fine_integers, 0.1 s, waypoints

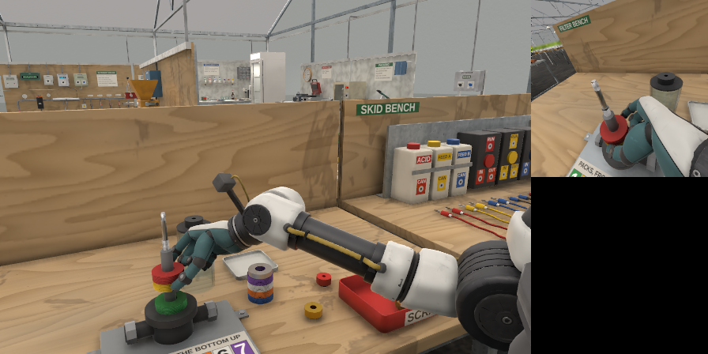R 613 -216 96, 42 61 -67, 82 -57 0, 29, tips 15 17 124, 15 78 126, 6 45 63, -10 42 56, -22 42 51. Base. Camera 227 232 413, 41 -88 -24, -91 -41 -1
61326,-21639,9585,-22818,-11930,-10042,2937,1519,1692,12444,1514,7772,12557,631,4487,6268,-966,4203,5615,-2197,4178,5079,0,0,0

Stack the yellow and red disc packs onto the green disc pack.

61253,-21685,7935,-22901,-11843,-10094,1384,1641,3354,12141,1685,5982,12264,633,4494,6268,-981,4141,5666,-2134,4099,5126,57,-28,0
